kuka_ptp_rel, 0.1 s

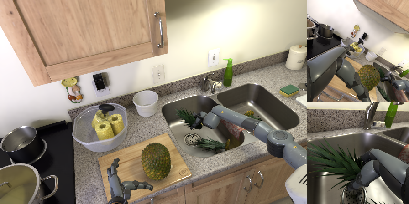R joints 80 22 -79 27 -121 39 -84, 841 -76 845, 40 41 -82, 71 -71 -1, 66, tips 18 -1 125, 28 91 128, 6 72 125, -16 80 121. L joints -25 54 58 122 -82 63 -125, 425 366 1145, 49 -76 -42, -84 -54 0, 96, tips 17 37 106, 32 -130 106, 6 -131 108, -20 -130 104. Torso joints 573. Camera -50 366 1844, 76 -17 -63, -30 -95 -11

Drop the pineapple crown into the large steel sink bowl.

R: PTP_REL {A1 -0.21, A2 -0.24, A3 0.12, A4 -0.60, A5 0.13, A6 -0.37, A7 -0.41}
R: GRIP(51.6)
R: SET_thumb({thumb_x -0.9, thumb_y -8.9, thumb_z -0.9})
R: SET_middle({middle_x 0.0, middle_y 2.1, middle_z 1.0})
L: PTP_REL {A1 0.00, A2 0.02, A3 0.02, A4 0.05, A5 -0.02, A6 0.00, A7 0.05}
